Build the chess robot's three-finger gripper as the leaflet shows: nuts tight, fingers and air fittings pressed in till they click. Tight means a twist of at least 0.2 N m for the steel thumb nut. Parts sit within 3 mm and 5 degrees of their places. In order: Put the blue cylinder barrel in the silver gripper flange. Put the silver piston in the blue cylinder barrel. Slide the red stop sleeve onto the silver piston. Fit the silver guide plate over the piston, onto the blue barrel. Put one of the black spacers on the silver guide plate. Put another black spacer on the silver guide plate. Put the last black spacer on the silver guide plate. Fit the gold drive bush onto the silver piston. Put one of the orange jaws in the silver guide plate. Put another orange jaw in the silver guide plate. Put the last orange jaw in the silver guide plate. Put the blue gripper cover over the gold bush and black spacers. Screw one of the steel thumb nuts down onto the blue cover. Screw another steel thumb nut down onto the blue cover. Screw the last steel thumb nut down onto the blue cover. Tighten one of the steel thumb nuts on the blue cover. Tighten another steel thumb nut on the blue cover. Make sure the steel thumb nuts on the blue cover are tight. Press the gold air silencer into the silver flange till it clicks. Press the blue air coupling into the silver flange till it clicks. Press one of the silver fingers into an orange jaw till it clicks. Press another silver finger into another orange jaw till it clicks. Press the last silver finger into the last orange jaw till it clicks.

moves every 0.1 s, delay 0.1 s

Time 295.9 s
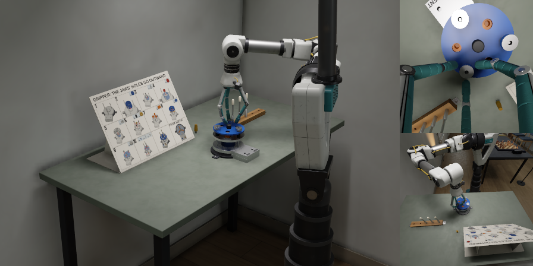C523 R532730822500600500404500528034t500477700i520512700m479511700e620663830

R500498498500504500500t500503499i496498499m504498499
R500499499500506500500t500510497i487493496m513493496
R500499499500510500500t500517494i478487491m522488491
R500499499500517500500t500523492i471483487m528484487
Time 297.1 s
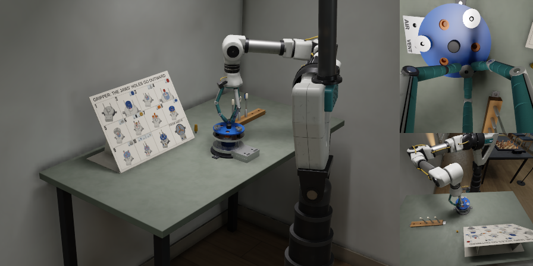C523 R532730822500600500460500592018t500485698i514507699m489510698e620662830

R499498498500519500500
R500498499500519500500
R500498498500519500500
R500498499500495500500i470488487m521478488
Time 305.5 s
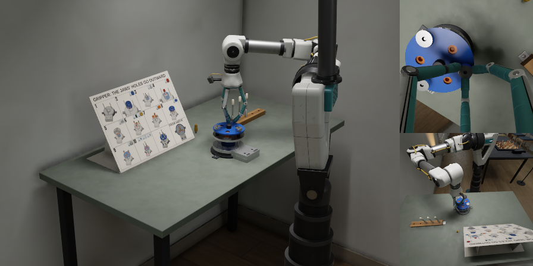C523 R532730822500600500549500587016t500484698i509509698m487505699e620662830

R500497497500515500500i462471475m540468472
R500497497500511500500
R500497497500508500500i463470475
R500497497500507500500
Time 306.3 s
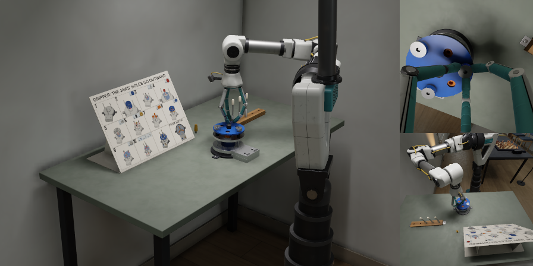C523 R532730822500600500567500574016t500484698i511508698m488506698e620662830

R499497498500507500500
R499497498500507500500
R499497498500506500500
R499497498500507500500
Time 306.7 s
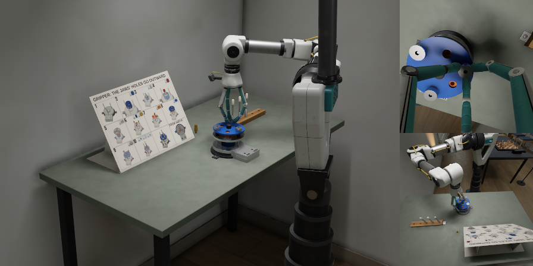C523 R532730822500600500573500569016t500484698i512507698m489507698e620662830

R499497498500511501500
R499497498500514501500
R499497498500517501500m536466474
R498497499500518500500
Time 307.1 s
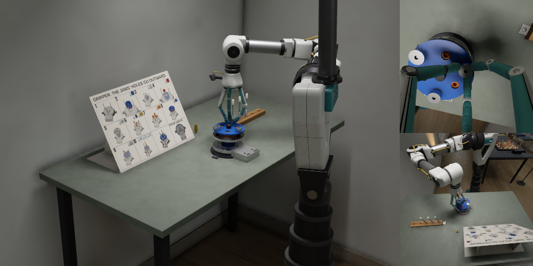C523 R532730822500600500581500559016t500484698i514506698m491508698e621662830

R498497499500519500500
R498497499500519500500i458474475m532464474
R498497500500519501500
R498497500501518501500i457476475m530462475
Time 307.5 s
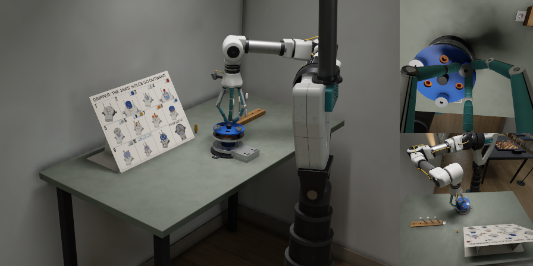C523 R532730821500600500591500541017t500484698i516504698m493509698e620662830

R498497500501515501500
R500499499500498500500
Rt501538483i456477475m529461475
hold
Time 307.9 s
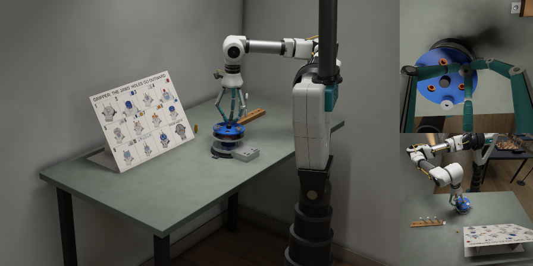C523 R533730821500600500595500533017t500483698i515505698m492508698e621661830

hold
Rt501538483m529461475
R499498499500501500500
R499498499500503500500
R498498499500506500500t501538483i457477475m528460475
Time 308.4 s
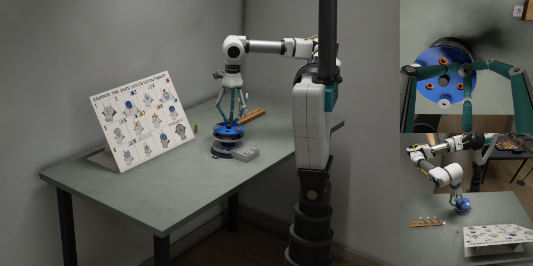C523 R533730821500600500593500535016t500483698i515505698m491508698e621661830

R498498499501507500500
R498498500501508500500
R500498500t501536484i454471470m539495480
R503498495499504500500t500535484i459474474m536500483
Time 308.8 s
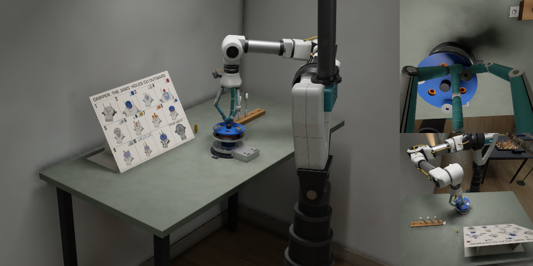C523 R531731823500600501596500528015t500488696i507506697m494481690e620663830

Rt500532486i464477478m535502486
R505497491499502499500t500529487i467480481m533502488
R505497491t500526489i470481483m530503490
R505497491499501499500t500524490i473483485m527505492
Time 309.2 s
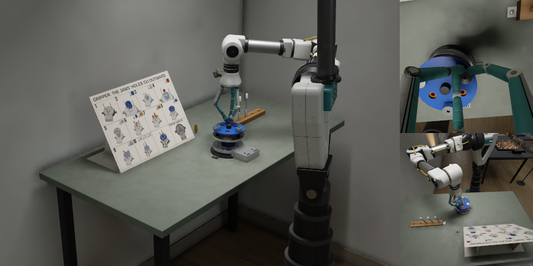C523 R530730824499600501597501525010t500491696i506505696m494483691e620662830

R505498491499502499500t500521492i475484487m524506493
R505498491499503499500t500518493i478486489m521507495
R505498492499505499500t500516494i481487490m519509496
R505498492500506499500t500513495i483489492m516510498
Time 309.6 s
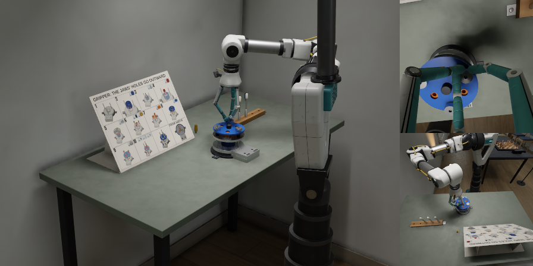C523 R530730823499600501598501521011t500491697i507505697m494484692e620662830

R505498492500507499500t500511496i485490493m514511499
R505498493499507498500t500510497i487492494m512512500
R505499493499508499500t500509497i487493495m511513500
R505499493499510499500t500508497i488494495m510513500
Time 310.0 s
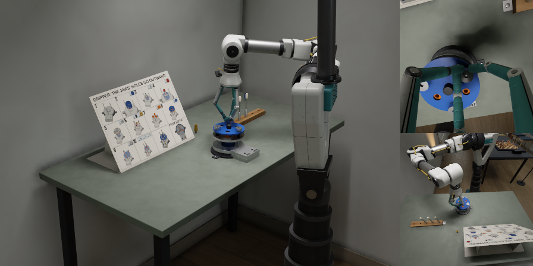C523 R531730823499600501599501513012t500490698i509505698m493485693e620663830

R505499493499512499500t500506498i490495496m508514501
R505499494499514499500t500505498i491496496m507515501
R504499494499515499500i490497496
R504499495500516499500i489498496
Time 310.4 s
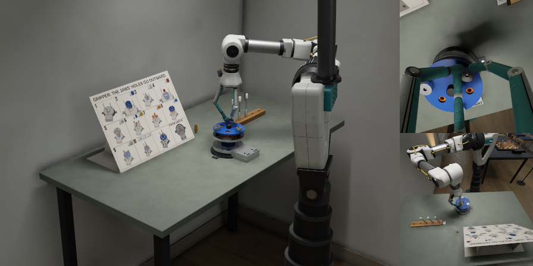C523 R531730823499600500600501498013t500489698i511504698m492487693e620662830

R504499495500516499500t500508497i485496495m511512500
R504499495499516499500t500511496i481495493m514510498
R504499495499516499500t500512496i479495493m515508498
R504499495499516499500i479497493
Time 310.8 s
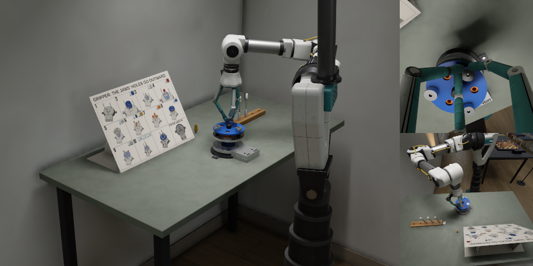C523 R531730823499600500598501479012t500490698i512503698m492488694e620663830

R504499495500517499500t500511496i480498493m514508498
R504499494500516499500t500509496i482499494m512509498
R504499494500511499500t500507498i485501496m510510500
R504499493499506499500t500505498i487503497m508511500
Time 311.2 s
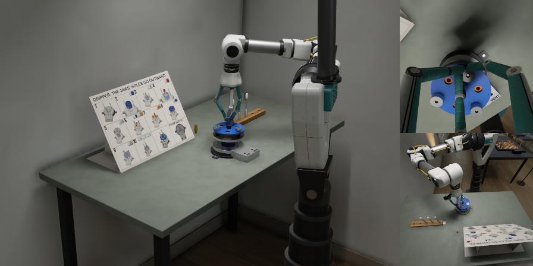C523 R531730823499600501592501460009t500491697i510501697m492489694e620663830

Rt500504499i488503497m508511501
Rt500503499i489504497m507512501
Rt500502499i489505497m506512501
Rt500501500i490506498m505513502
R501498498500500500500
Rt500503499i491504498
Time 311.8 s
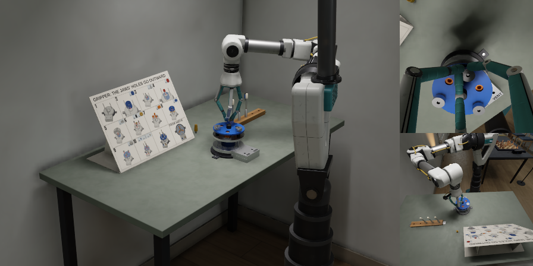C523 R531730823499600501590501457011t500490698i511502698m492489694e620663830

hold
Rt500501499i491505498m504510501
hold
Rm503508501
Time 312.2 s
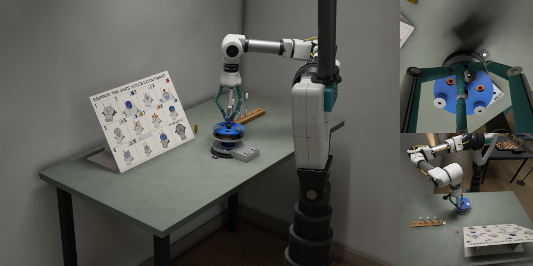C523 R530730823498600501590502457008t500491697i511504698m492492695e620663830

R501498498500500500500
hold
Ri493498498m504510501
hold
R500498498500500500500m504510500
Rt500502500i491497498m505508500
hold
R502499498m506507500
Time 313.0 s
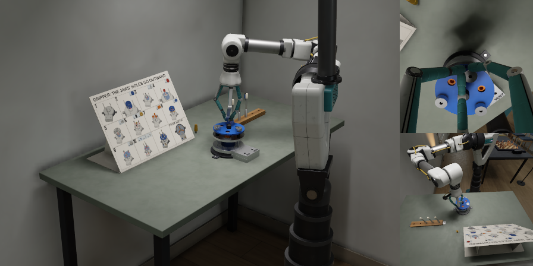C523 R530730824498600501590502456006t500492697i510503698m491495696e620663830

Rt500502499
Rt500500499i493499498m504504500
Rt500493501i501503499m496509502
Rt500484502i509508500m487514503
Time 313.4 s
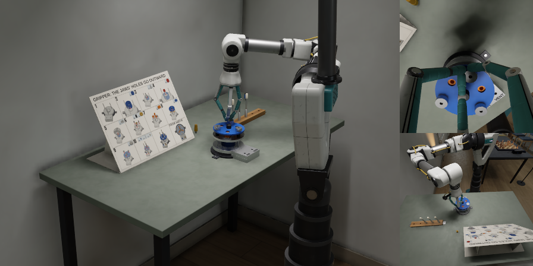C523 R530729824498600501590502456006t500493697i509503699m491495696e620663830

Rt500482502i513510501m484516503
Ri511508501m483517503
Rm485517504
Ri501501500m498508501
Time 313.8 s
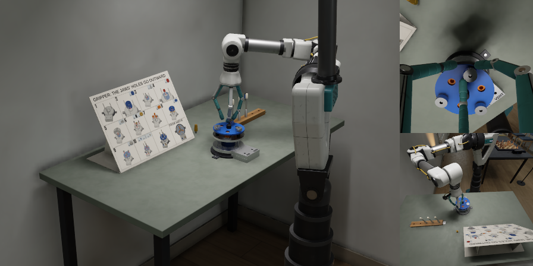C523 R530730823498600501590502456038t500474699i521512699m477509699e620663830

Rt500501500m503502500
Rm505498499
hold
Rm502498500
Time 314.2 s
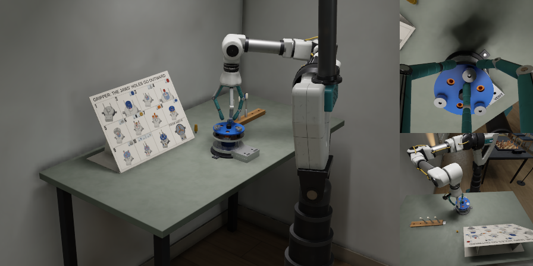C523 R530730824498600501590502457041t500474699i523513699m476515699e620663830

hold
R501497497
R504495494500499499500
R506493492500499498500
R505492494
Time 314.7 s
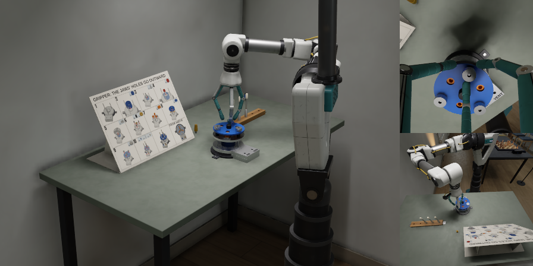C523 R531729823498600501590502457039t500474699i522513699m477513699e620662830

R502492496
hold
hold
hold
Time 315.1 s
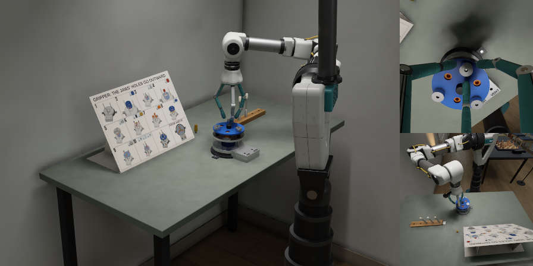C523 R532727822500600501590500457039t500474699i522513699m477513699e620662830

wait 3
R500499498
hold
hold
R500500499499500500500
R500502498
R500504499
